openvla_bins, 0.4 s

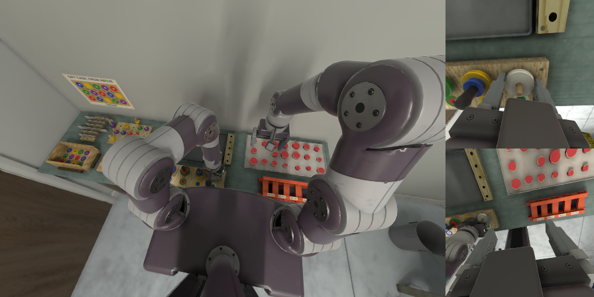R 168 -16 637, 0 48 88, 99 14 -8, 94. L -42 137 859, 0 48 88, 92 34 -18, 53. Base. Camera 872, 0 -48 -88

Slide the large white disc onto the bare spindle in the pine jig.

128 128 128 128 128 128 255 128 130 131 128 128 128 118 128 128 128
